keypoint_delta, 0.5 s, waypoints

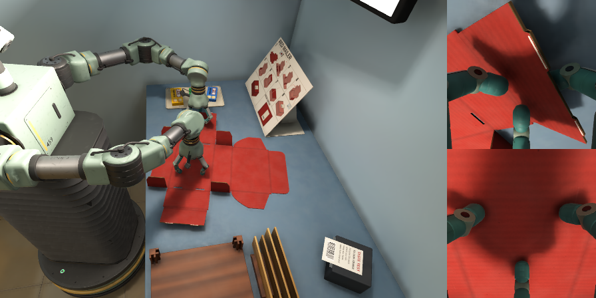R -79 853 679, 0 100 0, -83 0 55, 83, tips 0 -50 146, 43 25 146, -42 25 146. L -67 842 935, 1 99 -14, 6 14 99, 32, tips 0 27 131, 20 -11 129, -20 -12 130. Base. Camera 870, 4 74 67, 100 -5 0

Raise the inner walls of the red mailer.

R500518499501500496494499501t500500500i500500501m496501502 L499473457501502511499498486t500505502i507496503m493496503 B500501500
